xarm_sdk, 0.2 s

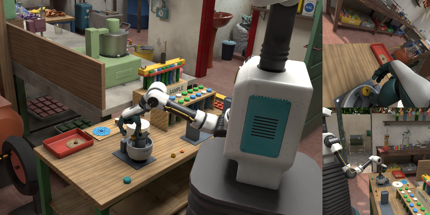R 483 -352 144, 1 0 -100, 99 11 1, 31, tips 14 23 125, 24 69 125, 6 69 125, -10 41 66, -22 39 59. Base. Camera 45 846 881, 22 -87 -43, -96 -27 6
arm.set_servo_cartesian([482.8, -352.1, 143.8, 179.6, -0.1, 96.4])
arm.set_gripper_position(272)
arm.move_thumb(14.3, 22.9, 124.8)
arm.move_index(23.9, 68.5, 125.3)
arm.move_middle(6.5, 68.7, 125.3)
arm.move_ring(-9.8, 40.6, 65.9)
arm.move_little(-21.6, 39.4, 59.3)
base.move(0.0, 0.0, 0.0)

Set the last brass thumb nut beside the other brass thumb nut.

arm.set_servo_cartesian([495.2, -339.7, 143.6, 179.7, -0.1, 96.4])
arm.set_gripper_position(256)
arm.move_thumb(14.4, 24.2, 124.7)
arm.move_index(23.6, 69.1, 125.5)
arm.move_middle(6.3, 69.3, 125.2)
arm.move_ring(-9.8, 40.3, 65.7)
arm.move_little(-21.3, 39.5, 59.4)
base.move(-0.1, 0.2, 0.0)
